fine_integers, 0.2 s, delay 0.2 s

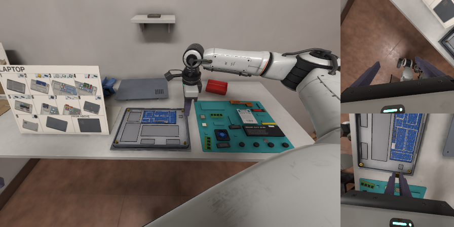R 471 -265 865, -1 -1 -100, 91 -42 -1, 13. L 320 340 997, 0 0 -100, 42 -91 0, 128. Base. Head -24 47. Camera 143 -32 1275, 62 -28 -73, -41 -91 0
47068,-26482,86532,-26479,-16896,203,1324,31992,33989,99724,-30653,-6731,-17,12800,0,0,0,-4198,8190

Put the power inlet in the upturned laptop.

49103,-24729,84079,-26509,-16920,23,962,31971,33973,99742,-30667,-6733,-6,12800,-8,-14,-5,-4193,8192
